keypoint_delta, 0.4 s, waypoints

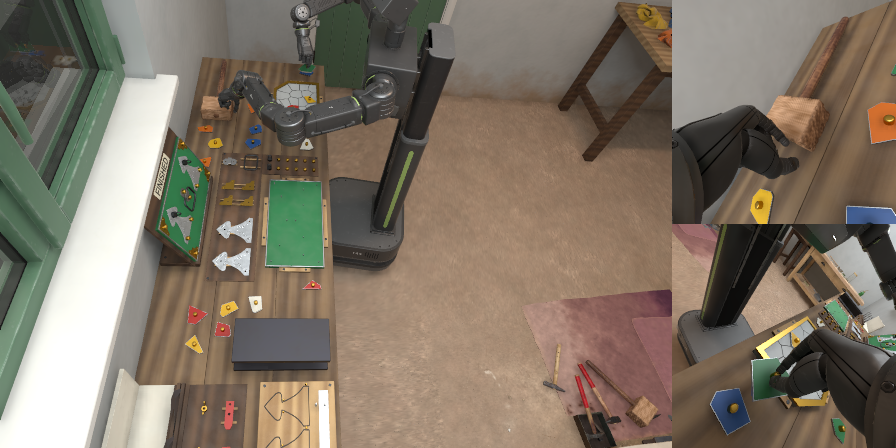R 11 1173 1656, 0 100 0, 33 0 -94, 1, tips 15 29 105, 13 48 106, 6 37 54, -8 36 48, -18 35 44. L -269 1172 1333, 2 100 0, 89 -2 -45, 9, tips 12 -24 105, 13 -55 105, 5 -37 61, -8 -33 55, -18 -32 50. Base. Camera 1251, 9 81 57, 99 -11 0

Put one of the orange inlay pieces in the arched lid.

R500500500501500496498500505t499509497i502490497m500500501r500500500l501499501 L407542459502500517487499480t500500500i500500500m501500501r500500500l500500500 B500500500
